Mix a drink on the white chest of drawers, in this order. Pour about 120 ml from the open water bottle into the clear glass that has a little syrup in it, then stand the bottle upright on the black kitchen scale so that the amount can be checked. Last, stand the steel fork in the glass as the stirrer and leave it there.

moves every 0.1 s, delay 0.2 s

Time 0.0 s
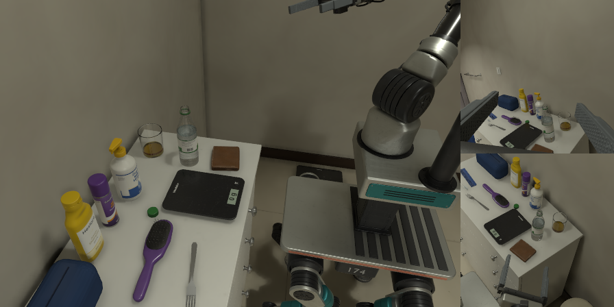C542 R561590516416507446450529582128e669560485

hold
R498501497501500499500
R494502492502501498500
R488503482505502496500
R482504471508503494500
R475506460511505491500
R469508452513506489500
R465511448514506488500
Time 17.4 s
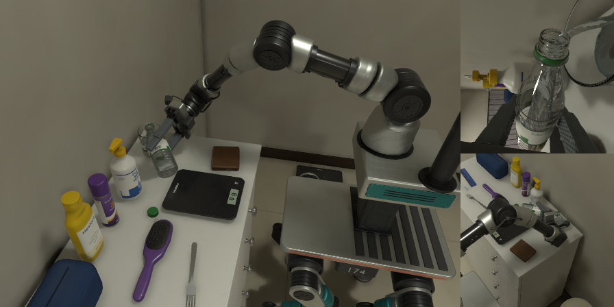C542 R447676441450533420518594528058e534594457

R499497502509500503500
hold
R500498501
hold
hold
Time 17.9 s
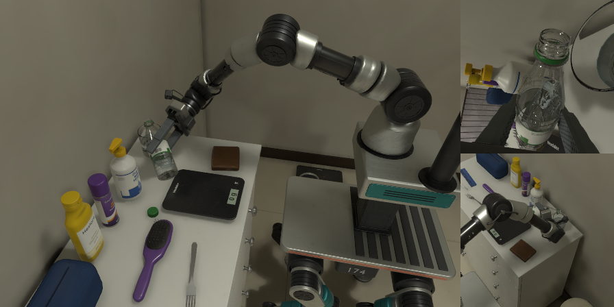C542 R446676442449541425513591540058e535589453

hold
hold
hold
hold
hold
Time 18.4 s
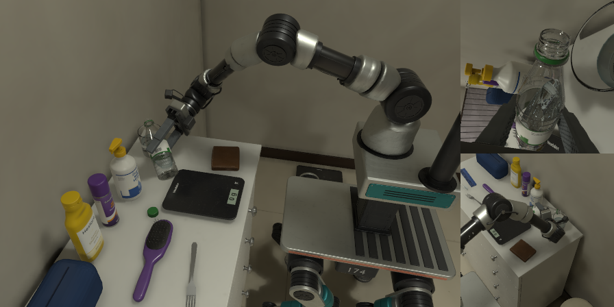C542 R446676442449541425513591540058e535589453

hold
hold
R501498499501500502500
R501497498504500503500
R502494497508499505500
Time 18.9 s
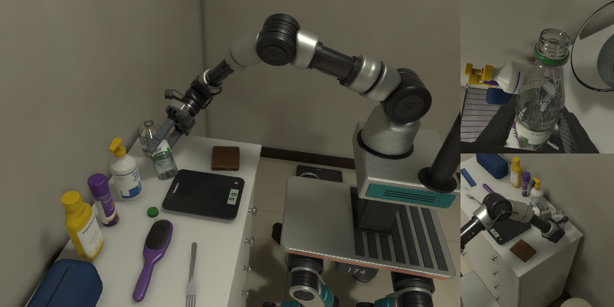C542 R446676442448541425513591540058e535589453

R502492496511499507500e505482481
R504489494515499509500
R506488492517499510500
R508486490519498511500
R512486489519498511500
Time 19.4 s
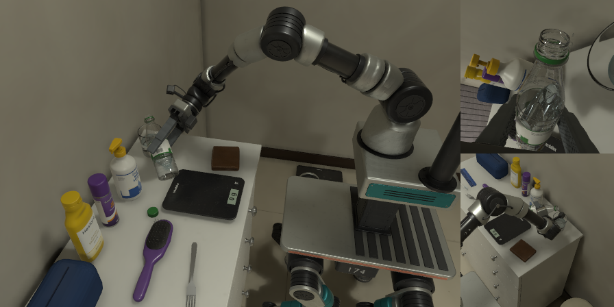C542 R448673440444547432503583555058e538581445

R516487486519497511500
R520487485519497511500
R523489483520497511500
R523490483520497511500
R524492483520497510500e528473470
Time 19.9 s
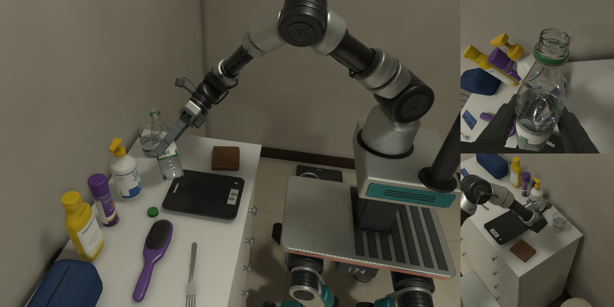C542 R454668434437555444488563576058e547567434

R523493484520497510500
R523495485520497510500
R523495485520497510500
R524496485520496510500
R524497484520496510500
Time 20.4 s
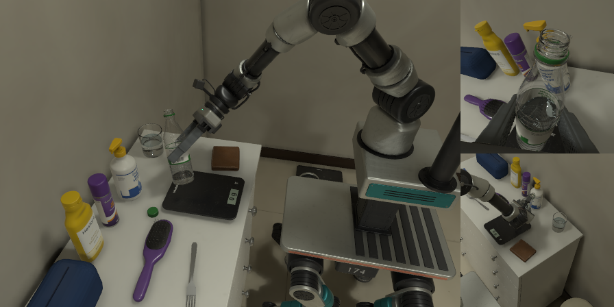C542 R464665428430559459476535591058e559556422

R523501485519497509500
R520505486517497508500
R516512489514498506500
R512517492511498505500
R508520494e494517476
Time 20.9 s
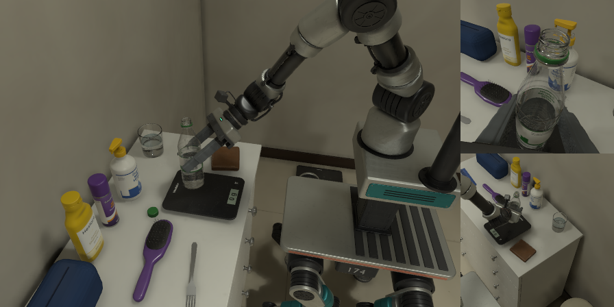C542 R473666422424558471469507595058e568553411

R504520497e490518482
R502515499501500500500e491514489
R501510500501500500500e494508495
hold
hold
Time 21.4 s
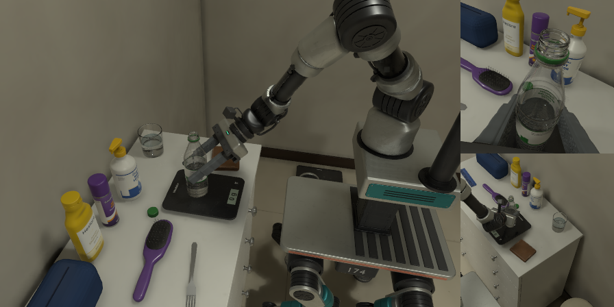C542 R475673420423558474468500595058e565559404

hold
R500500500
hold
hold
hold
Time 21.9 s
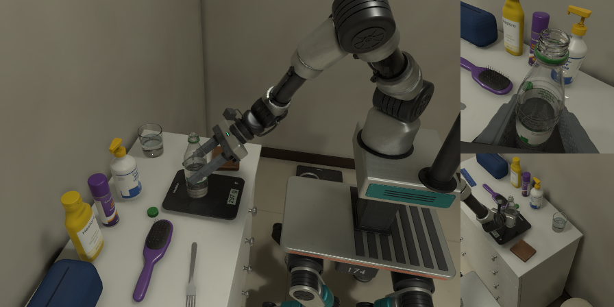C542 R475673420422558474468500595058e565559404

hold
hold
hold
hold
R500500500500500500527
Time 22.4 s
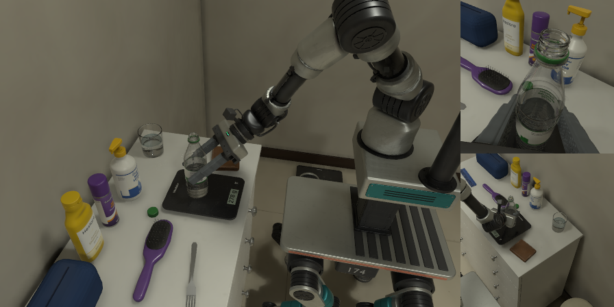C542 R475673420422558474468500595058e565559404

hold
hold
hold
hold
R503498501
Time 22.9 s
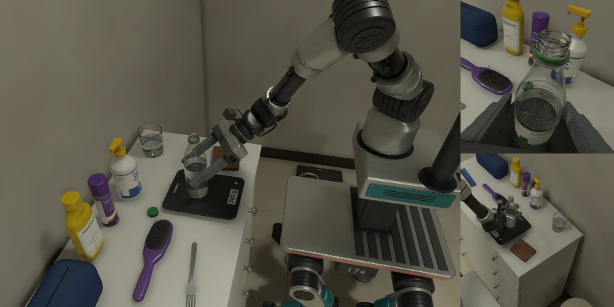C542 R475673420422558474468500595085e565559404

R509495502
R518488505
R528480508
R537475508501498499500
R543474505501495499500
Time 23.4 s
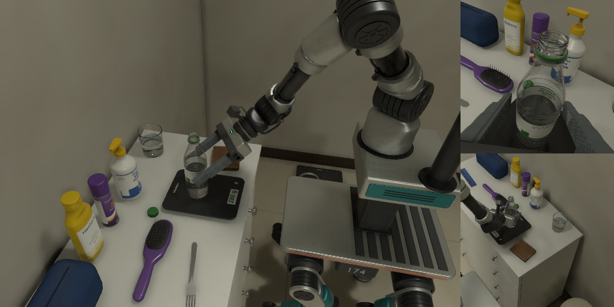C542 R480670422422558474468500595085e568555406

R543479496503491498500
R540487486504487497500
R536494476505483496500e527481516
R533500469506479495500e521487511
R531504465507477494500
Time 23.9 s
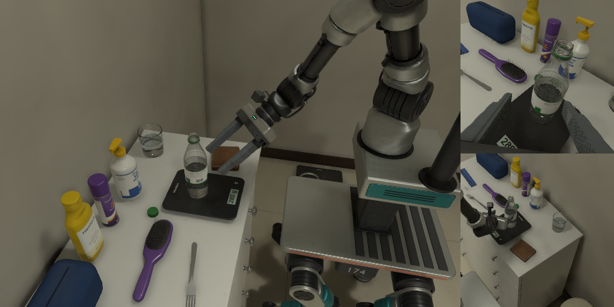C542 R497662420428561467456497590085e583543416

R530506463507476494500
R529506463507476494500
R529506463507476495500
R524507464508477495500
R515508464508477494500
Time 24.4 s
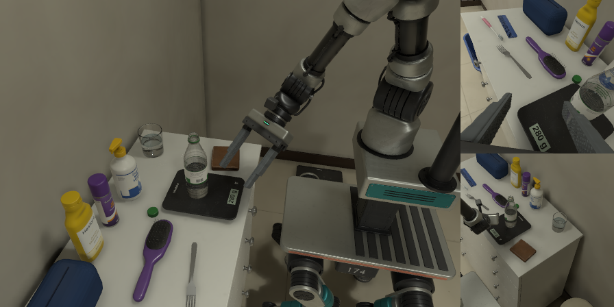C542 R510664405447570452428493569085e589539419

R499509464507477494500
R482510464507476494500e475519473
R467512464507477494500e464528465
R457513464507477495500e458536463
R452514465507477495500e454542465
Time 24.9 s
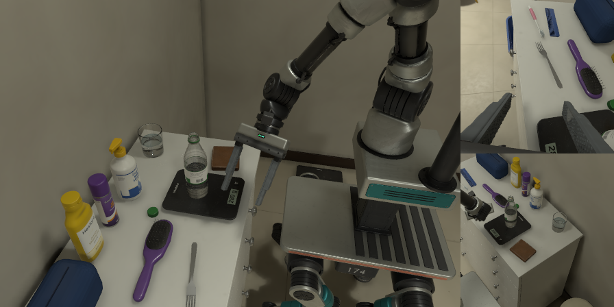C542 R508668390470579446409493541085e583544412

R449514465507477495500
R451513467507478495500
R455512470506480496500
R464509476505484497500
R474507483503488498500
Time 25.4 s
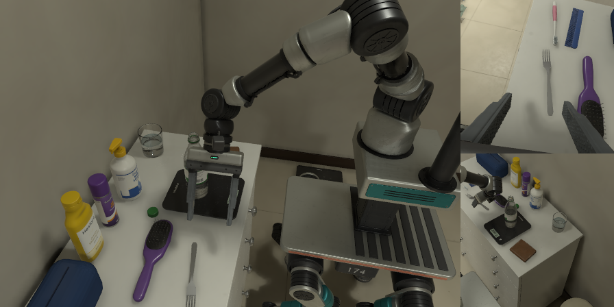C542 R489674375495586450400499508085e564563399

R484503489502493499500
R492502495
hold
R499500500
hold
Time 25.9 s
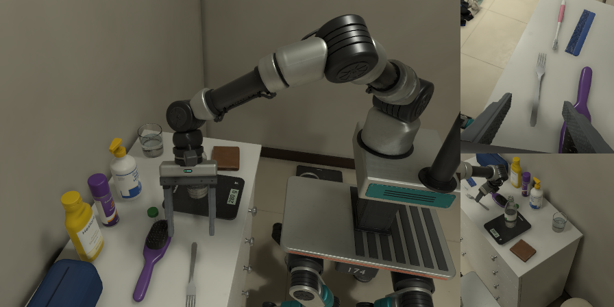C542 R482675370502588452400501497085e558571397

hold
R500504498500500500460
R500510496500500500460
R500520493500500500460
R499528491500500500478e494516492
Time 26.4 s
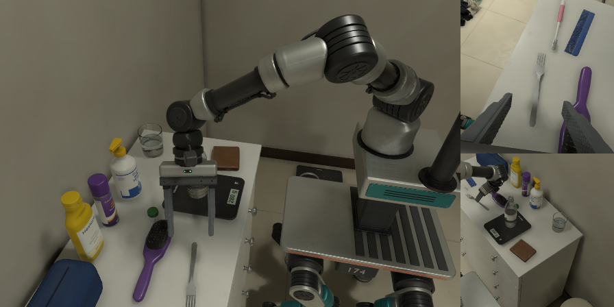C542 R482677370502588452400500497062e557572397

R500535489e492520491
R500538489e491522491
R500534491e492519494
R499528495500501501500e493515496
R500519497e496510497
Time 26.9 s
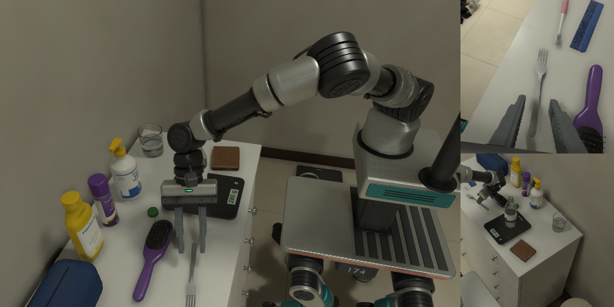C542 R482690366502588453400501497040e554580394

R500512499
hold
R500502500
hold
hold
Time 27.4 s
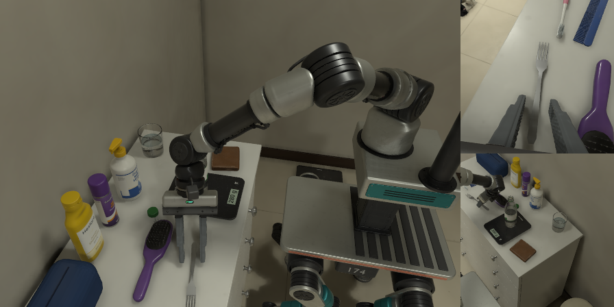C542 R481695365501588452400500498040e553582393

R500501500
R500503500
R500506500
R500507500
R500508500
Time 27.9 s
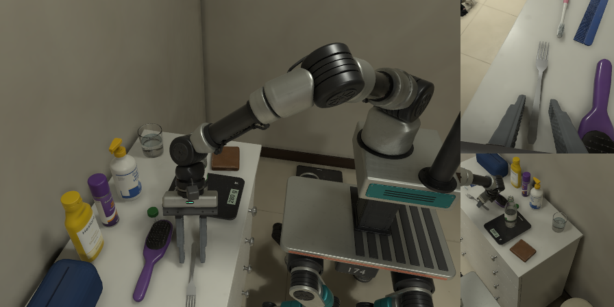C542 R482696365501588452400500498040e553583393

R500500500
hold
hold
hold
hold
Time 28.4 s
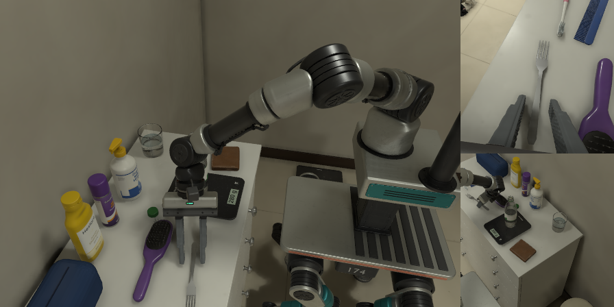C542 R482696365501588452400500498040e552583393

hold
R500500500500500500460
hold
hold
hold
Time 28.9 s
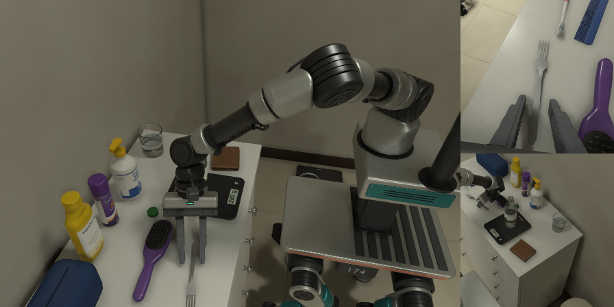C542 R482696365501588452400500498016e552583393

hold
hold
hold
hold
R500496500
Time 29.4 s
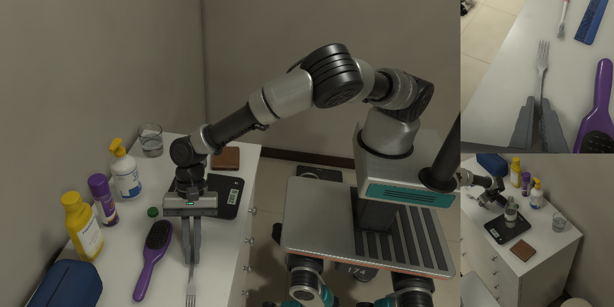C542 R482696365501588452400500498011e552583393

R500490500
R500479501501500501500
R498468503503499502500
R495456508506498503500
R491448514509497505500e520476497
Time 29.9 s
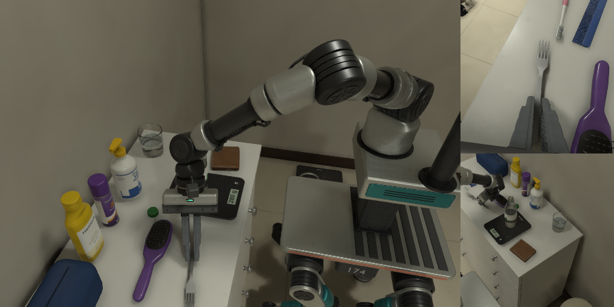C542 R481691365500588453400499498011e555579393

R486444523513497507500e522477495
R482442529516496508500
R478443534518496509500
R476445538519495510500
R477450543519495511500
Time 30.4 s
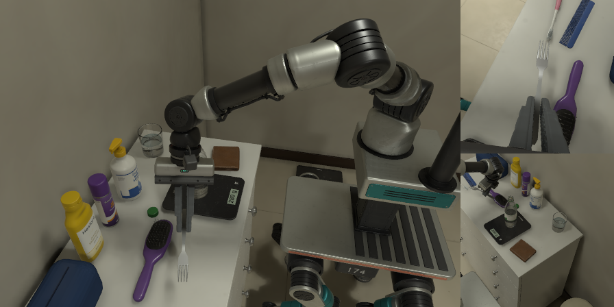C542 R475668375493595470401490492011e563570392

R478455548519495511500
R479464556519496510500e508493498
R480473561518496510500e506496498
R481480567518496510500
R483485570518495510500
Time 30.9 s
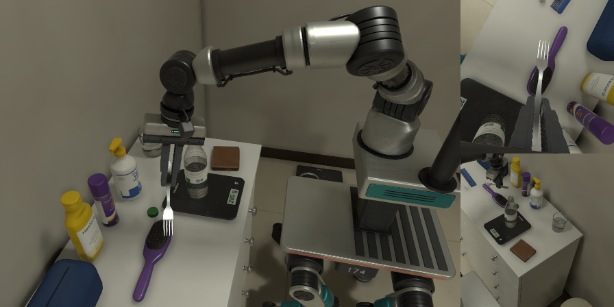C542 R466650395479598495404478481011e567566392

R483486572518495510500
R484487572518496510500
R483486572518496510500
R483486572518496510500e498501501
R483485572518496510500
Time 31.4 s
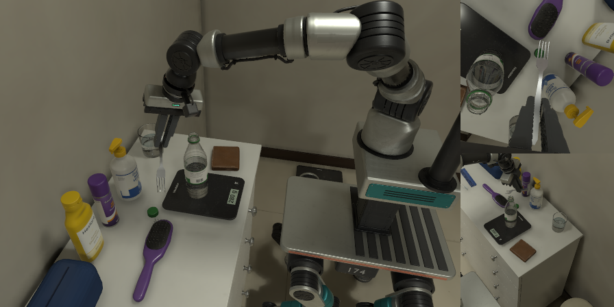C542 R458644425464592517410471468011e568563394

R484486572518496510500
R484485571518496510500
R484485571519496510500
R483484571518496510500
R484485570518496509500
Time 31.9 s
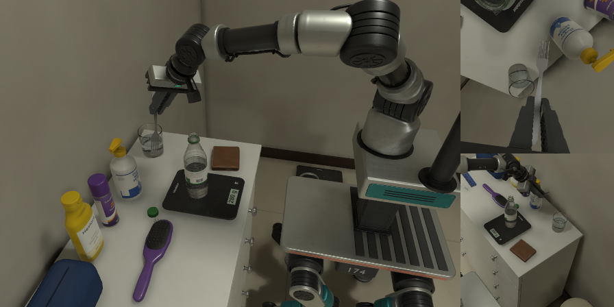C542 R450638455450578537417468455011e566564396

R486486564516496509500
R487487555515496508500
R490490542511497506500
R493493530508498504500
R496496517
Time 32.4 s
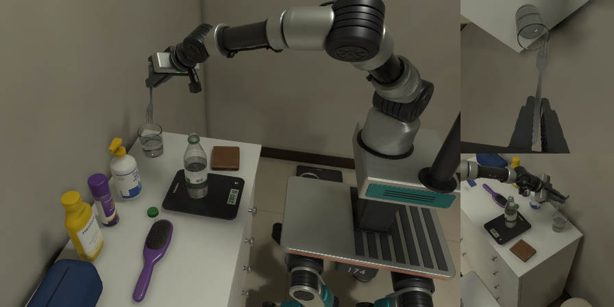C542 R444633480439562549424470443011e561563403

hold
R500499502501500501500
R500499500
hold
hold
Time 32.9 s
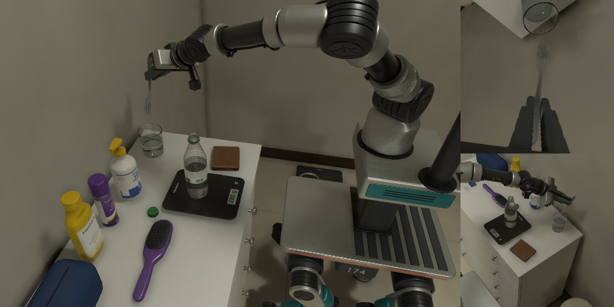C542 R443631485437558551425470441011e560563405

R500505500
R500510500
R500520500
R500528499499500500500
R500536498498500501500
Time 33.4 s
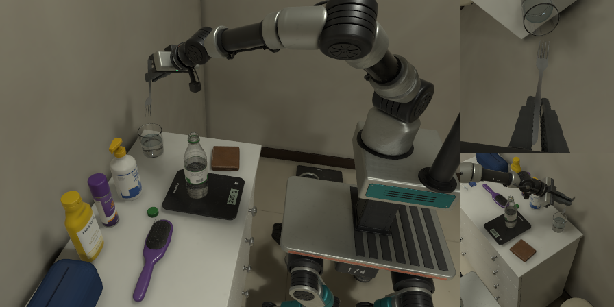C542 R443634485437558551425470441011e559564405

R500540499497500501500
R500542498497500501500
R500541498497500501500
R499539497496500501500
R500537498496500501500
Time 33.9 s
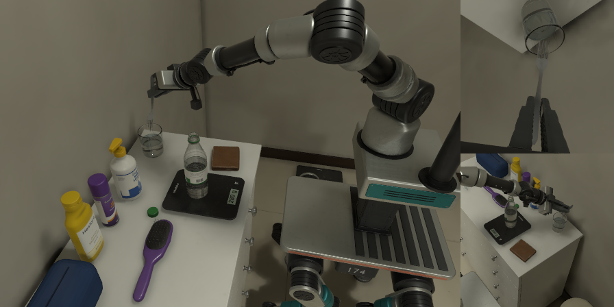C542 R443650484436559549425467442011e554567408

R500533498496500501500
R500528498
R500520499498500501500
R500514499
R500508500
